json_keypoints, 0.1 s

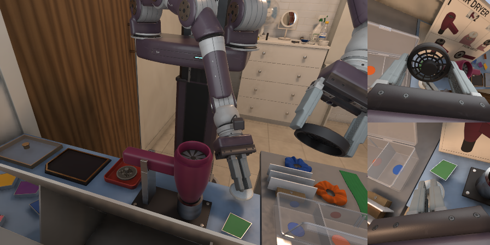R 456 294 64, 64 44 -63, 56 -83 -1, 10. L 504 396 262, 63 -29 -72, -2 -93 37, 79. Base. Camera 875 274 443, -83 -29 -48, -35 93 5
{"right": {"points": [379.1, 241.0, 139.3, 447.2, 306.4, 63.6, 464.3, 281.3, 63.4]}, "left": {"points": [428.4, 431.2, 348.4, 503.3, 349.8, 280.6, 505.0, 441.9, 244.2]}, "base": [0.0, 0.0, 0.000]}

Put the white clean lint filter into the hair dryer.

{"right": {"points": [380.9, 229.4, 193.1, 454.3, 287.4, 117.3, 465.0, 270.5, 117.3]}, "left": {"points": [428.2, 431.0, 348.6, 503.3, 354.3, 278.9, 504.8, 437.2, 246.2]}, "base": [-0.3, 0.1, 0.000]}
